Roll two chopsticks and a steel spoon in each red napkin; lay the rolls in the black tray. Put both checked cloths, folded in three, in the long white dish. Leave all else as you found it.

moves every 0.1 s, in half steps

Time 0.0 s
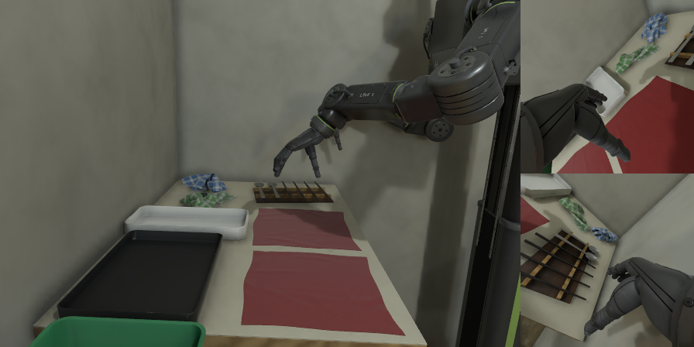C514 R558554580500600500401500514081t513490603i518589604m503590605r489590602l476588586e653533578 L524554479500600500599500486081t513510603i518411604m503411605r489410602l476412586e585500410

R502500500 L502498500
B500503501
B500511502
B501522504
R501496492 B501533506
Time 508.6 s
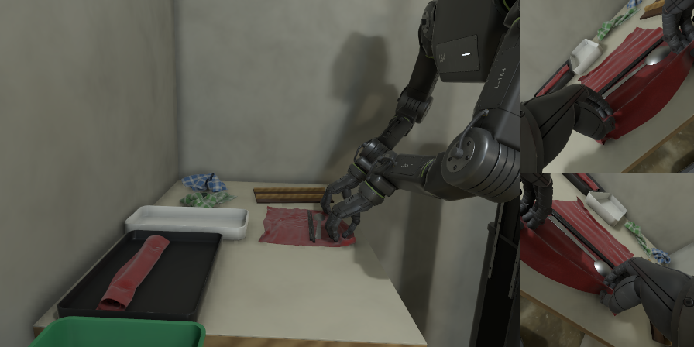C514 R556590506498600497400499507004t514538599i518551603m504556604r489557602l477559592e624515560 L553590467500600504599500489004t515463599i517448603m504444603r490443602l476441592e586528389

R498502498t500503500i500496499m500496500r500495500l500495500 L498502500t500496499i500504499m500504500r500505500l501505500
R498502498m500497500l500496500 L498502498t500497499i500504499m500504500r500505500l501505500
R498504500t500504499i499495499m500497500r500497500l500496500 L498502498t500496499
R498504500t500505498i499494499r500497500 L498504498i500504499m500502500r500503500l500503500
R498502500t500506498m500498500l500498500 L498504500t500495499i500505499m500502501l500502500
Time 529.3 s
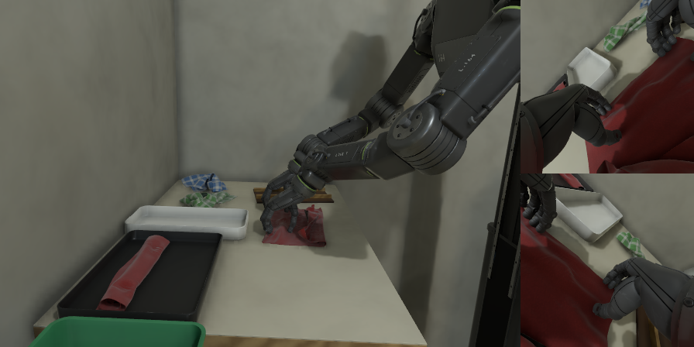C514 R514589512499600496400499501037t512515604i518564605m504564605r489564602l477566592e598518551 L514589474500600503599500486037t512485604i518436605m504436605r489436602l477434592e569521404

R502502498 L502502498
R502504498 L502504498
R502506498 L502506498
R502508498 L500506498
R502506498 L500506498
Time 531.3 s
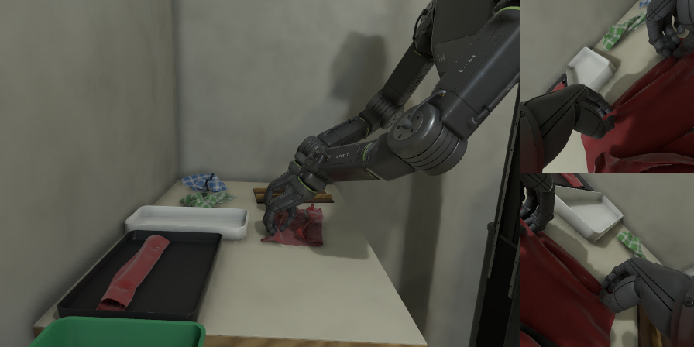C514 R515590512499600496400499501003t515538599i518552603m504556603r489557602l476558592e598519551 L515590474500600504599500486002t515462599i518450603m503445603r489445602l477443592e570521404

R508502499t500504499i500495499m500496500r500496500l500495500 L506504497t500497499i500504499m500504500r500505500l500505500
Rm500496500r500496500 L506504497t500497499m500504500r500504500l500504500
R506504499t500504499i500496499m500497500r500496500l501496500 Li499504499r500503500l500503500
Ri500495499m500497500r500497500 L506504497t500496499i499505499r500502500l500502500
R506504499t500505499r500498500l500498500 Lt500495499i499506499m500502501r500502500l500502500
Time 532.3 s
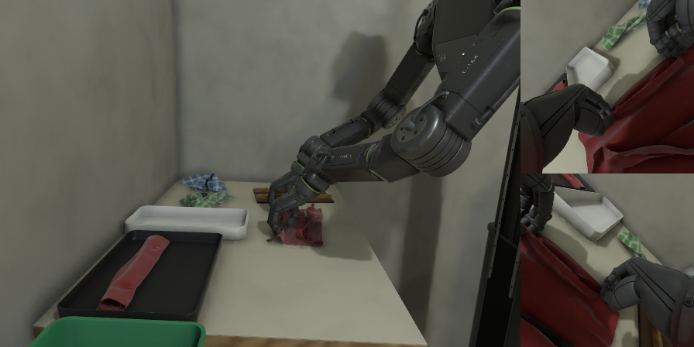C514 R516590512498600496400498501000t514540600i517550604m504549603r489548602l477550592e599519552 L516590474500600504599501486000t514461601i517450604m503452604r489453602l476451592e570522403

R508506501r500499500 L506504497t500491496m500503499
R508506501t501507497m500498500r500499500l500499500 Ll500502500
Rt501508497i500491498r500498500l500499500 Lr500501500
R506506499 L504506499
Rm500498499l500499500 Lr500501500
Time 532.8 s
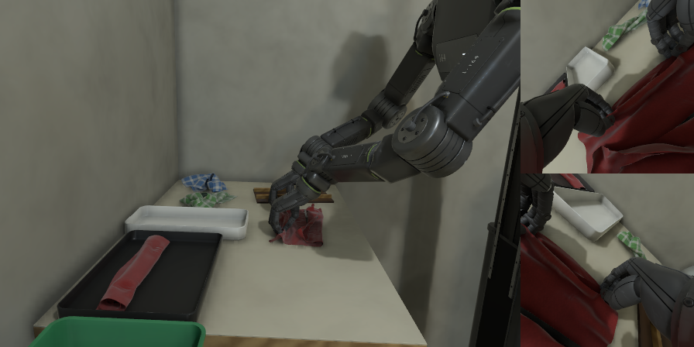C514 R517590512498600496400498501000t514541600i518550605m504547603r489546602l477549592e600519552 L517590474500600504599501486000t514461601i518450605m503453604r489454602l476453592e571522403

Rt501508497i499490497m500498500r500499500l500498500 Li499511496
Rt501508497r500499500
Rt501509496
Ri499489496m500498499r500498500l500498500
Rm500497499
R504504500 L502502496
R504498500 L502498496
R504488500t501510496 L502490496500498500500
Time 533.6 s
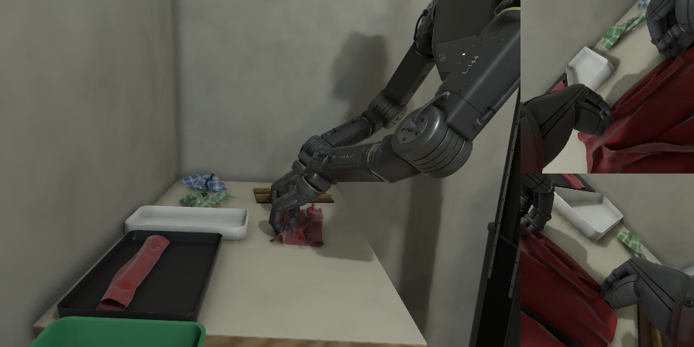C514 R517590512498600496400499501000t513541601i517550605m503545604r489544602l477545592e600519552 L517590474500600504599500486000t514461601i517450605m503453604r489455602l476453592e571522403

R506476501502500498500 L504480497
R508464499 L508470497500498502500t501490496
R514458498i500488496r500499500l500499500 L513466496
R521458496502502502500t502510495m500497499 L517466496500500504500
R525462497501502504500i500487496 L519468494501498506500m500503499r500501500l500501500
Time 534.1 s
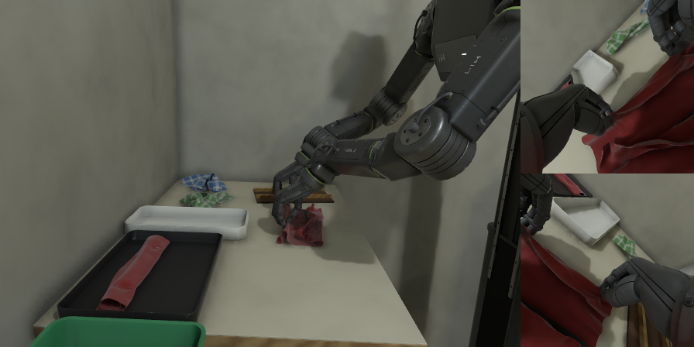C514 R519582512498600497400498502000t513542601i517550606m503544604r489543602l476544592e602517555 L519584473498600504599502487000t514461601i517450605m503453604r489455602l476453592e571522400

R529466495499500508500i500487495r500499500 L523472495501498508500
R533470496499500508500 L527476495501496508500i500512496
R539474495499500510500t502509496r500499500l500499500 L531480496501496508500t501490495
R541478497501500508500 L533484494501496510500
R531486496501500506500t500489504i499500500m500502501 L525490495
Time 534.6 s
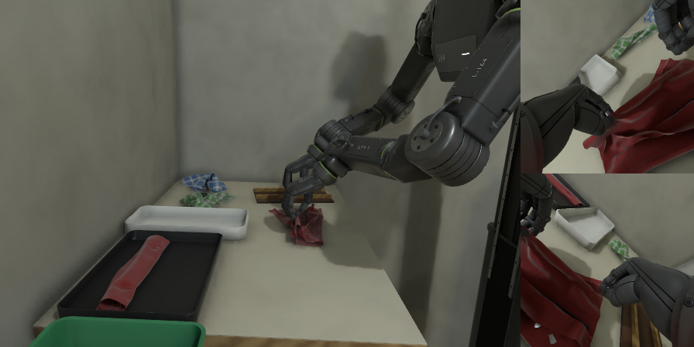C514 R526577512493600497400493502000t513544600i519547605m503543604r489542602l476544592e609515559 L524580473493600504599508489000t514461601i517450605m503453604r489456602l476454592e574524397

Rt500493504i499496500m500498501l501500500 L515494496
Lm501503499
Ri500494500m500498501
Rt500502499i499496499
Rt500504499m500499500 Lt500489495m500503499r500501500l501501500
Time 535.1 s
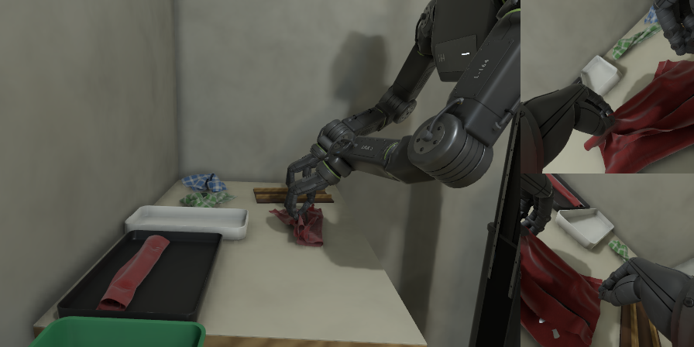C514 R527576511491600497400492502000t513537604i518545606m503542605r489542602l477544592e611515560 L525579472491599504599509490000t514461601i517450605m504454604r489456602l476454592e575524396

R498498500t500501500i499499499m500502500r500503500l499503500 L498500500
R492500501500500498500t500492501i500508501m500509501r500510500l499506500 L492500501500500498500i500512496
R484504502500498496500t500484500i500514500m500514500r500514501l499514500 L480504502501502494500
R475506503499498494500t500483500r500515500l500512500 L471508505499502492500
R469508504i500508499m500510499 L465514504499502490500t500488495m500503499
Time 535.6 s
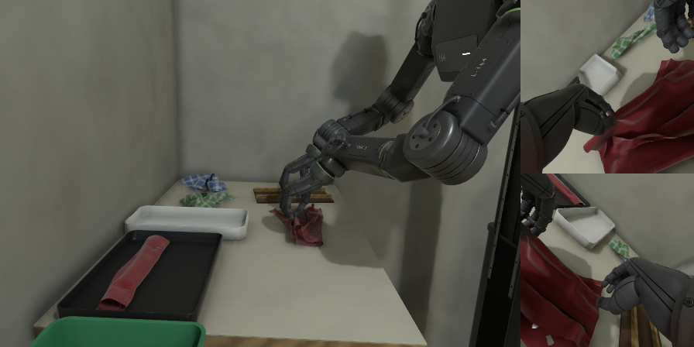C514 R525577512493600497400494501017t512525604i517556606m503554606r489555603l476555592e608515559 L523580473494600504599507489000t515461602i518451606m504454604r489457602l477455592e574524398

R467508504499498496500l501506499 L465516506499502490500
R469508504499498496500 L469520506i499512496
R469510504500498496500l500503500 L471522505501502494500r500501500l500501500
R469512506500498496500 L477526503t500488494i498513495m500504498
R469512506500498496500 L484530502500500496500i498513495
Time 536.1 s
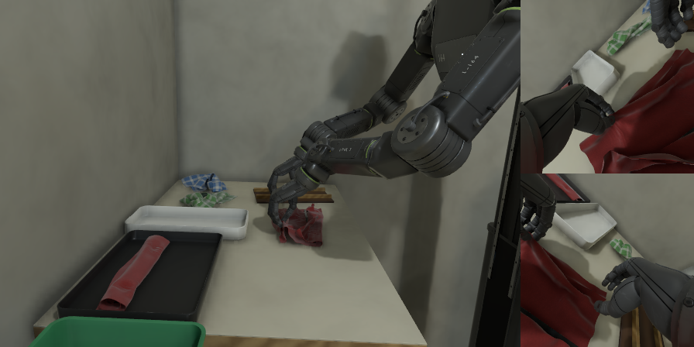C514 R518579513497600497400497500027t512519604i517559605m503560605r489560602l477561592e602515557 L516585474500600504599501488000t514461602i518451606m503454604r489457602l477456592e570522403

R475512505 L490530501t501487494
R482510502500498498500 L496524500500500498500
R488506501 L502516498
hold
hold
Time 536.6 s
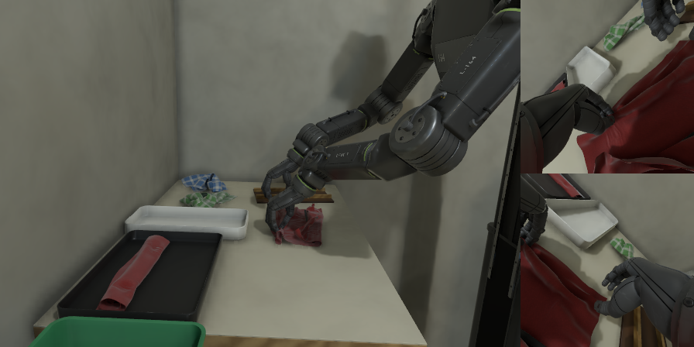C514 R513582514499600497400499499028t512519604i517559605m503560605r489560602l477561592e598515556 L515590475501600504599499488000t514461602i517450606m503454604r489458602l477456592e571522405

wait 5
L500500498
hold
L502502498
L502500498t501488495m501503499
L500500498t500496498i500508497m501500500r500497500l499497500
L496498498t499507502i500501499m500496501r500492500l500495500
L494498499t499515502i500495499m500492500r500488500l500489500
L494498499t499512503i500497500m500495501r500493500l500494500
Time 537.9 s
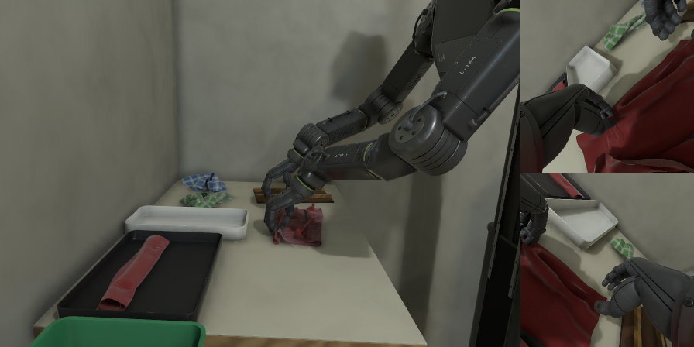C514 R513582514499600497400499499028t512519604i517559605m503560605r489560602l477561592e598516555 L514590475501600504599499488003t513466603i518451605m503451605r489451602l477451592e570522406

L494498501t500513501i500492500m500492500r500492500l499491500
L494498499t500505500i500497500m500497500r500497500l500496500
L494498499t500507500i500494500m500492500r500493500l500492500
L494498499t500502500i500498500m500497500r500498500l501497500
L494498499t500506500i500494500m500494500r500494500l500494500
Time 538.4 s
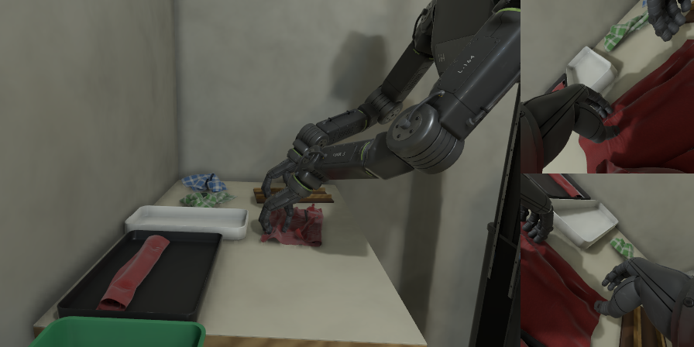C514 R513582514499600497400499499028t512519604i517559605m503560605r489560602l477561592e598515555 L512590475501600504599499488025t513479605i518443605m503442605r489442602l477440592e570521407

L494498499t500503500i500497500m500497500r500497500
L494498497t500506500i500494500m500495500r500494500l500494500
L496498498
hold
hold
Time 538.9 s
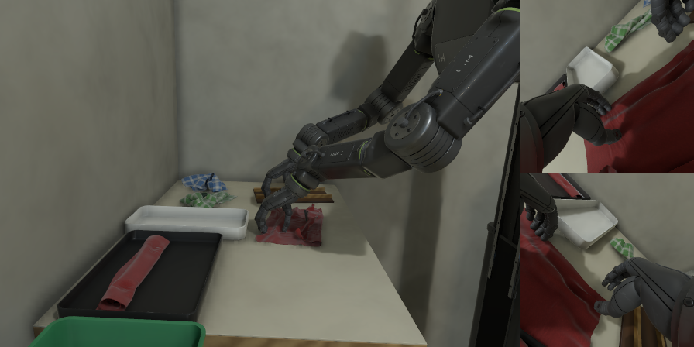C514 R513582514499600497400499499028t512519604i517559605m503560605r489560602l477561592e598515555 L511590475501600504599499488037t513485604i518436605m503436605r489436602l477434592e569521407

hold
L502490498
L502480498
L502472498
L502468498
L502468498
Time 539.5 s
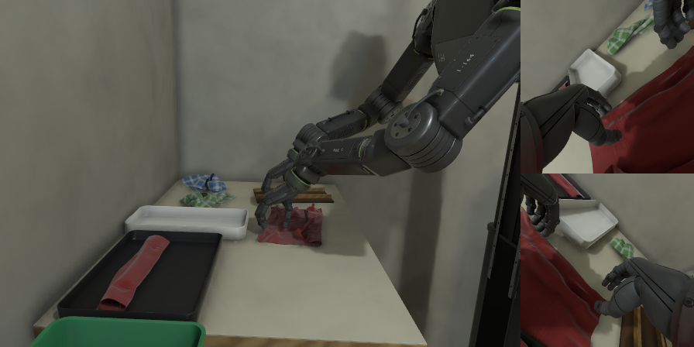C514 R513582514499600497400499499028t512519604i517559605m503560605r489560602l477561592e598515555 L511586475501600504599499488037t513485604i518436605m503436605r489435602l477434592e569521406

L502472498
L502480498
hold
hold
hold
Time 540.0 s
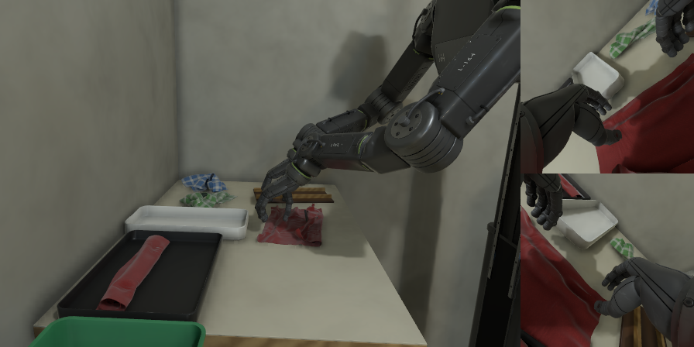C514 R513582514499600497400499499028t512519604i517559605m503560605r489560602l477561592e598515555 L511582475501600504599499488037t513485604i518436605m503436605r489435602l477434592e568520405

R502502498t500503500i500497500m500498500r500497500l500497500 L498502498500502500500t500496500i500502500m500502500r500503500l500502500
R504504497500504500500m501500500 L496504500500504500500t500494500i500505500m500505500r500505500l500504500
R505510493500506500500t501510498i500494499m500498500 L494506501500506500500r500505500
R505512491500508498500t500501500i500499500m500500501 L492510501500508500500t500499500i500502500m500501500r500504500l500504500
R503516490500508500500t501507499i500496499m500498500 L492514501500508502500t500494499i500502500m500501500r500502500
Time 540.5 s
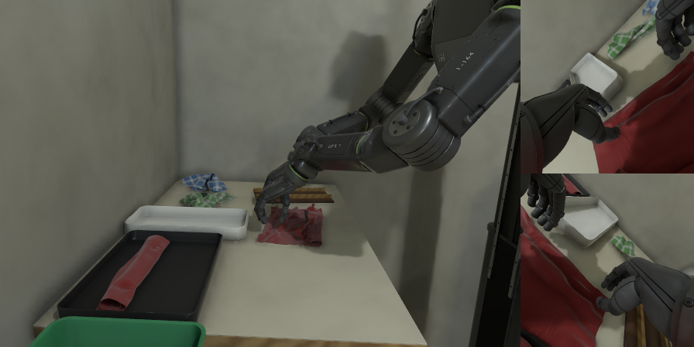C514 R514584513499600497400499502019t513525604i517555605m503558605r489557602l476558592e599517554 L510584476501600503599499484028t513480604i518440605m503440605r489441602l477439592e568520405

R503520492500508500500t500497501i500502500 L494518501500508502500t500499500m500501500
R503522492m500498500 L498522500t500494499i500503500
R503524494 L500522500t500502500i500501500
R502520496 L500520498m500501500
R502516498 L500516498
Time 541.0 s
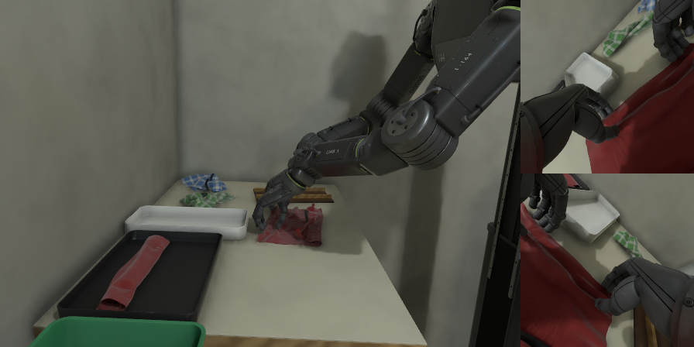C514 R514588513499600496400499505021t513523604i517556605m503556605r489557602l476558592e599519551 L509588476501600503598500481024t513478604i518443605m503441605r489442602l477440592e568520407

hold
R502504498 L502504498
hold
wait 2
R502500498 L502500498
R502502498 L502502498
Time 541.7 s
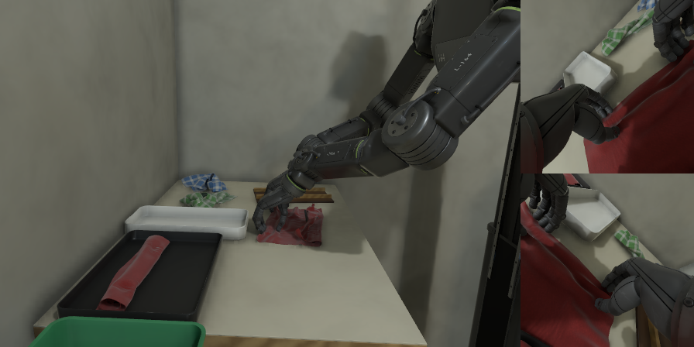C514 R514590513499600496400499505021t513523604i517556605m503556605r489557602l476558592e599520550 L509590476501600503598500481025t513479604i518442605m503442605r489442602l477440592e568520408

R502504498
R502506498 L502504498
hold
R502504498
Rt500499500 L500504498
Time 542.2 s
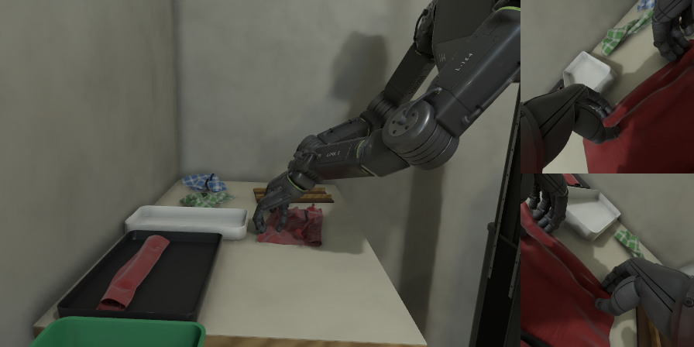C514 R514590512499600497400499505020t513523604i517556605m503556605r489557602l476558592e599520550 L509590476500600503598500481025t513479604i518442605m504442605r489442602l477440592e568520408

Lm500499501
Li500499500
L502504498
Lt500500501
Rm500501500 Lr500502500l500502500
Rm500501501 Lt501495499i500502500m500501500r500505500l500506500
Rt500499501 Lt501490497i500505499m500503499r500506500
Rm501502501 Lt501493499m500502500
Lt500498500i500502500l501502500
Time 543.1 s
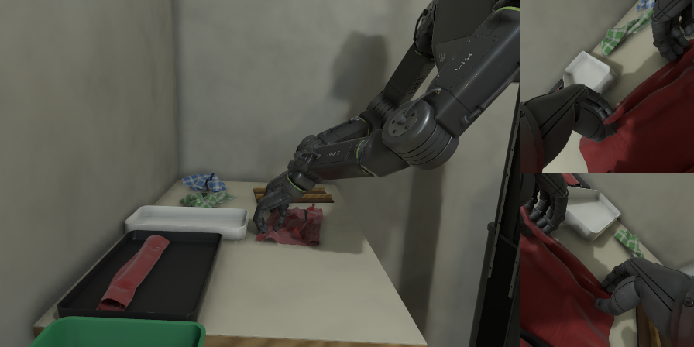C514 R514590512499600496400499505021t512523605i517556605m504556605r489557602l476558592e599520550 L509590476500600503598500481014t513472603i518446604m504445604r489447602l476445592e568520409

Lt500502501i500499501
Li500499501r500502500l500502500
Rt500498500m499501501 Lt500502501m500500501
Rt500499500m499500500r500499500l500499500 Lr500502500l500502500
Ri500499500m499499500 Lt500496499i500502499m500502500
R504504499t500501500i500500501l500498500 Li500503500r500501500l500502500
Rt501502499r500496500l500496500 L504504499t500492498i500505499m500503500r500501500
Rt501511498i500496499m500498500r500495500l500495500 Lt501490497i500505499m500503500
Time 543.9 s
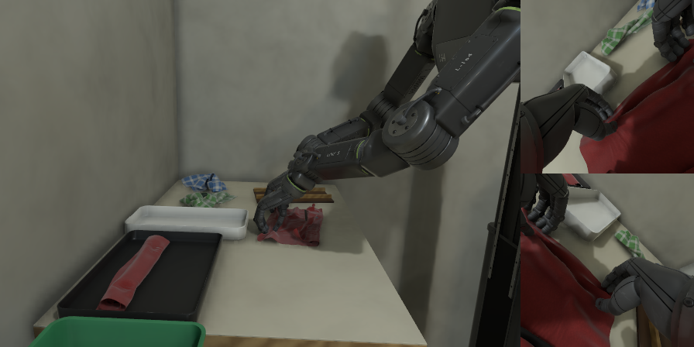C514 R514590512499600496400499505020t512524604i517556606m503555605r489555602l476556592e599520550 L509590476500600503598500481009t513470603i518449604m504448604r489450602l477449592e568520409

Rt502518494i500491497m500495498 Lt501493498r500502500l500501500
R504502499t502519493i500490496 Lt500497499l500501500
R504502499t502514495i500492498m500496499r500498500l501498500 Lt500499500i500502500m500501501r500502500l500502500
Rt501507497 L504502497i500501500m500500501
R504502499r500498500 Lt500501501r500502500
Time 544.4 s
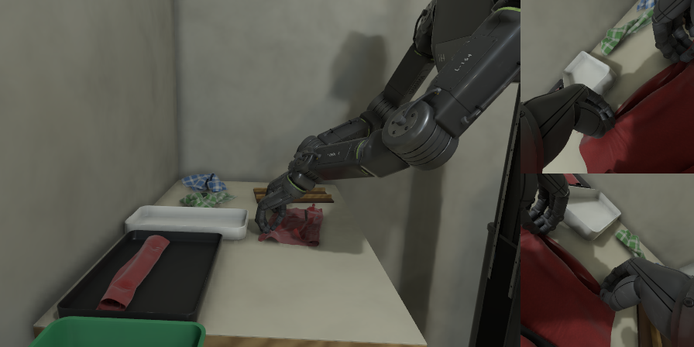C514 R514590512499600496400499505000t514539600i518550604m503550603r489550602l477551592e599520550 L509590476501600503598500481000t514464601i518453604m504452604r489452602l476451592e568520408

Rt500505498m500498500r500498500l500498500 Lt499503501i500499500l500501500
Rt500501500i500496499m500499500r500498500 Lt499504502i500499501
Rt500499501i500497499m500500501r500498500l500498500 L502504498r500501500l500501500
Rt500501500i500496499 Lt500498500i500501500m500500501
Rm500499501l500499500 Lt500497499i500502500m500501501r500501500l501501500
R504504499t501509497i499494499m500498500r500499500l500499500 L504504497t501492497i500505499m500502500r500501500l501501500
Rt501510496i499494498m500497500 Lt501492497m500502500
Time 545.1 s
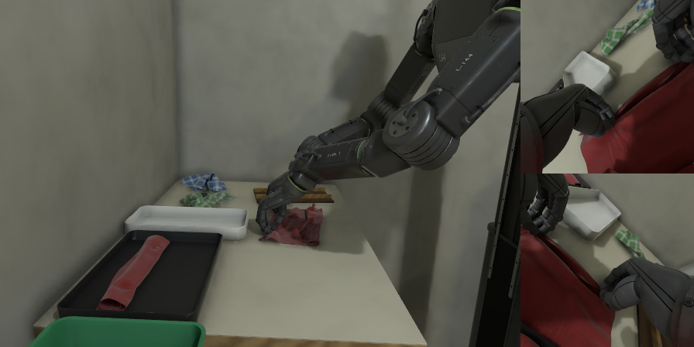C514 R515590512499600496400499505000t513539601i518548604m503547603r490547602l477549592e599520550 L509590476500600503598500481000t513464602i518454604m504453604r489455602l477453592e568520408

Rt501510496i499493498r500499500l500499500 Lt501488495i499507497m500503499r500501500l500502500
Rm501497499r500498500l500498500 L504502497t501488495i499508497m500503499r500501500
R506504501t501508496i500493497 Lt502487494r500502500
Rt501509496 L504504497
Li499509496m500503499l500501500
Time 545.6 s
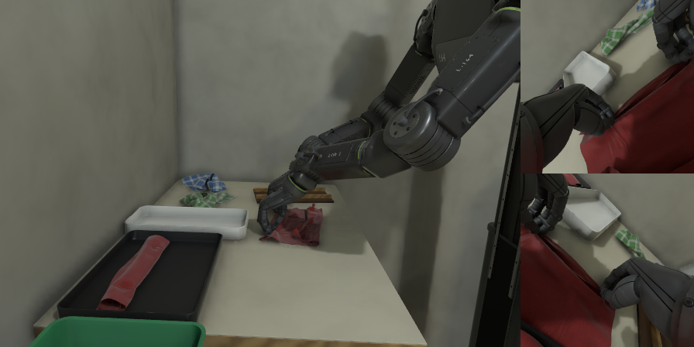C514 R515590512499600496400499505000t514542600i518547604m504547604r490545602l477546592e600520550 L510590476500600504598500481000t513462602i518453604m504455603r489457602l477455592e569521408

hold
Rt501508496m500496499
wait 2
R502500498500500498500 L502500496i500510497
R504494499 L504494497
R504486499500502498500 L504486497
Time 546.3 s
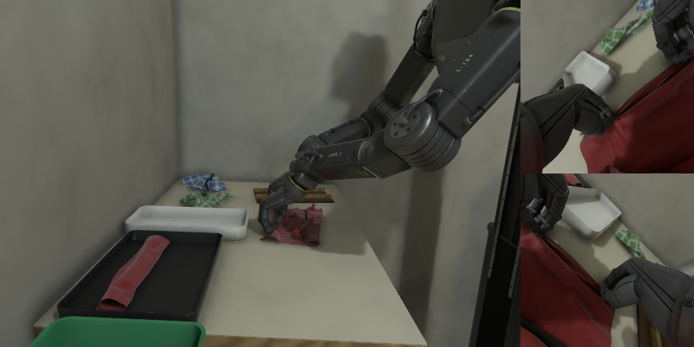C514 R515590512500600496400500505000t514542600i518547604m504547604r490545602l477546592e600520550 L510590476501600503598500481000t513460601i517454605m503456603r489457602l477456592e569521408

R506478499500504498500i499492497 L506478497498502500500t502489495r500501500l500501500
R510470497l500499500 L510470497i500509496
R515464496r500499500 L515466496m500502499
R519462494500502502500 L521462496502500502500
R525462495501500504500 L527462495501500504500
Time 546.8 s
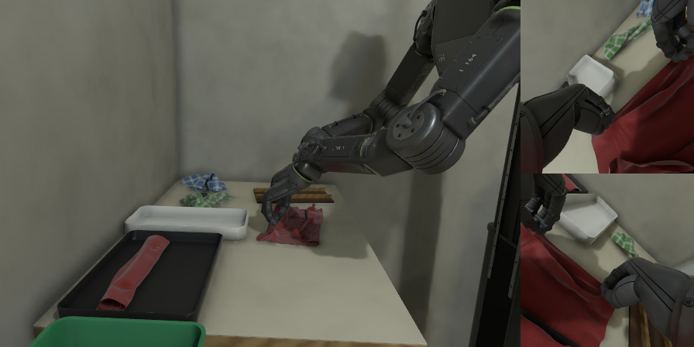C514 R518583512500600496400500507000t513542600i517548604m504547604r490544602l477545592e601519553 L512583475500600503598501481000t512458600i518455605m503456603r489458602l477457592e569521404

R525470495501500506500 L527470495501500504500t500506505i500503501m500502502r500504500l500504500
R517480496 Lr500499500l500500499
L508492497t500504503i499504500r500499500
Lt501495498i499508497m500502499l500497500
Lt500498499i499505498m500502499
